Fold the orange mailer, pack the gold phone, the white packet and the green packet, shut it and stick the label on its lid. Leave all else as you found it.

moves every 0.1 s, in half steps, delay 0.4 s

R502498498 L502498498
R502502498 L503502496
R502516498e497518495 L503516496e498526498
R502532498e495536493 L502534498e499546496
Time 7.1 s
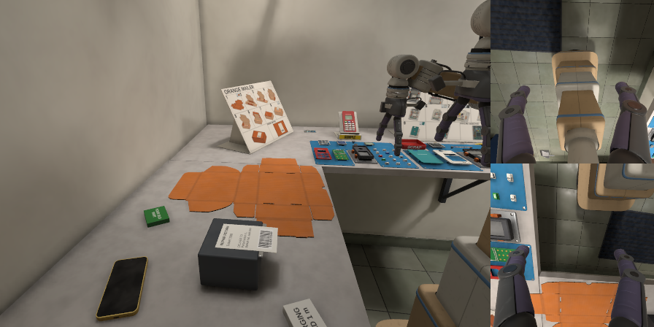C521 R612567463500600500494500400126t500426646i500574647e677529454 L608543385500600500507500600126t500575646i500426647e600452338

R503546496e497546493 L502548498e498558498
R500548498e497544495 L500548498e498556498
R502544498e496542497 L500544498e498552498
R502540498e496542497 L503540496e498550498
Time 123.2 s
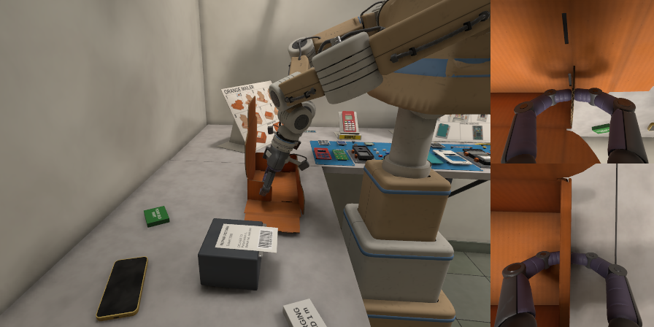C521 R523597483457590505514501599003t500483631i500503630e552500523 L510591426467594508487503401000t500509629i500494630e542505370

hold
R500506500499498504500t500514492i500478482
R500514502499494506500t500512493i500480484
R502518500500496510500t500511494i500482486
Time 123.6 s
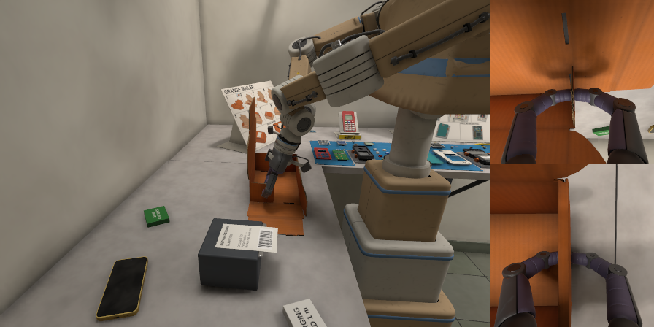C521 R523597483457590505513500599003t500483631i500504630e552500523 L511592426466594507487503401000t500509629i500494630e542506371

R502526500503500515500t500510495i500484489
R502526500507502518500t500511495i500486494
R504522501508502522500t500510496i500487495
R504518501507502526500
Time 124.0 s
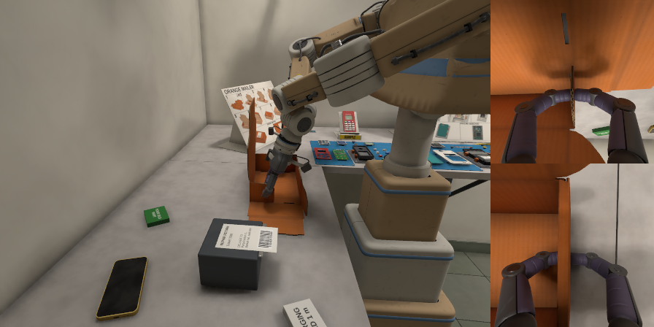C521 R522598483454589504511501599004t500483631i500503629e552500524 L511592426466594507487503401000t500509629i500494630e542506371

R506520503507502528500i500487494 L504500501
R506520503508502522500t500509497
R504522501508502514500
R504514501506504503500
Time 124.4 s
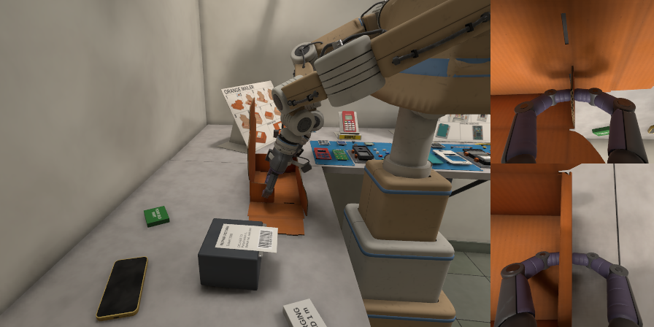C521 R522600483441581508511499599004t500483629i500504630e553505521 L511593426467594507487503401000t500509629i500494630e542506371

R504504501504504491500t500507497i500491495
R502500500507504485500t500502499i500497498
R502496500509506483500t500499500i500501500
R504492501511506484500t500496500i500503500
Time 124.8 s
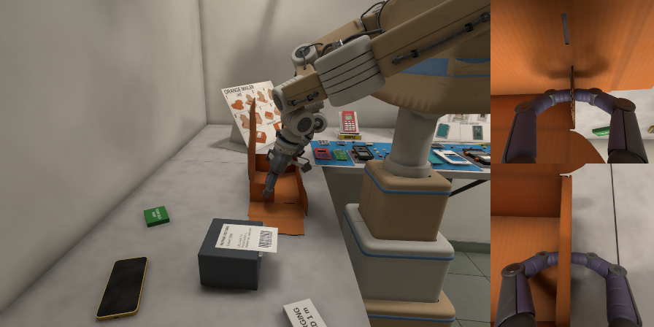C521 R522599483439579508510499599004t500483630i500503631e554506521 L511593426467594507487503401000t500509629i500494630e542506371

R504488501513504486500t500494500i500504499
R502486500512504490500t500488500i500518499
R502484500510504492500t500490500
R504488501t500492500i500512500
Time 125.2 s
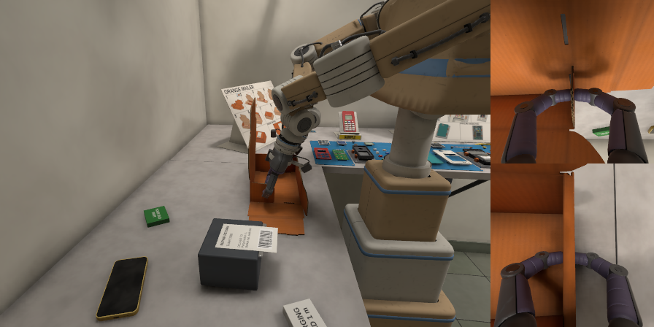C521 R522599483451586512513493599006t500482630i500505631e554506520 L511593426467594507487503401000t500508629i500494630e542506371

R504494501502502498500
hold
Rt500502499
Rt500504499
